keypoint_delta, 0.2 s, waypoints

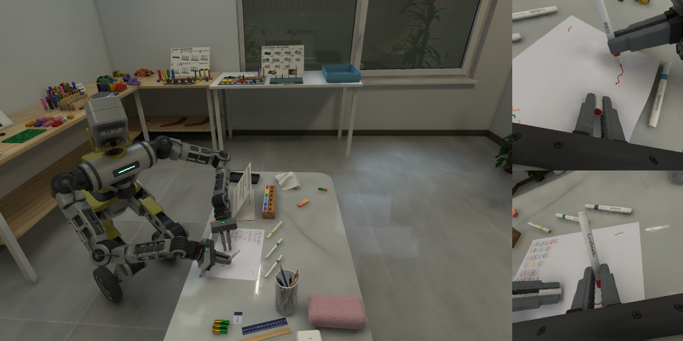R -146 877 851, 78 58 23, 15 18 -97, 10. L -157 903 946, 17 68 -71, -97 0 -24, 10. Base. Camera 919, -2 49 87, 100 4 0

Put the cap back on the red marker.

R497500495502502489499498508 L500504500510502504489502499 B500500500
